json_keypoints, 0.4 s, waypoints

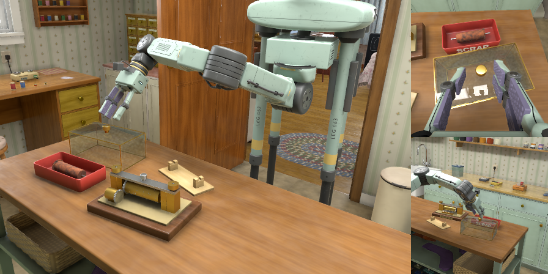R 553 -475 986, 65 -16 -74, -25 -97 0, 46. Base. Camera 1394 254 1331, -84 -41 -36, -44 90 2
{"arm": {"points": [475.2, -454.9, 1074.6, 561.4, -442.5, 985.7, 545.1, -506.5, 985.5]}, "base": [0.0, 0.0, 0.000]}

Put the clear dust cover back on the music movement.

{"arm": {"points": [491.3, -462.1, 1055.3, 577.4, -449.9, 966.4, 561.0, -513.9, 966.2]}}
